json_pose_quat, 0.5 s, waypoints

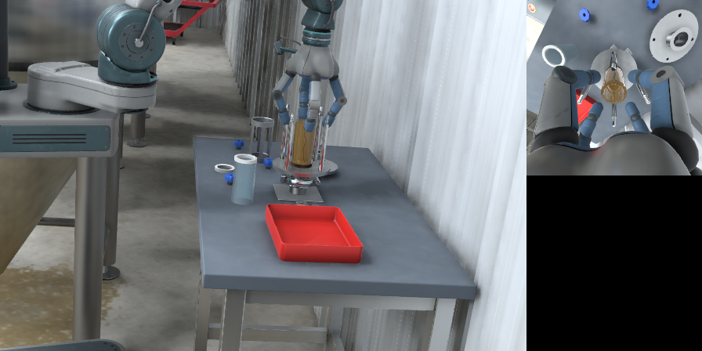R 556 -109 174, -1 0 -100, 96 -26 -1, 68, tips 0 -43 158, 44 0 158, 0 44 158, -44 0 158. Camera -151 -1603 577, 36 88 -31, 93 -35 10
{"arm": {"position": [0.556, -0.109, 0.174], "rotation": [0.002, -0.794, -0.607, 0.002], "gripper": 0.068, "thumb": [0.000, -0.043, 0.158], "index": [0.044, 0.000, 0.158], "middle": [0.000, 0.044, 0.158], "ring": [-0.044, 0.000, 0.158]}}

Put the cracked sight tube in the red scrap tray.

{"arm": {"position": [0.556, -0.109, 0.165], "rotation": [0.000, -0.795, -0.606, -0.001], "gripper": 0.060, "thumb": [0.000, -0.038, 0.158], "index": [0.038, 0.000, 0.158], "middle": [0.000, 0.038, 0.158], "ring": [-0.038, 0.000, 0.158]}}
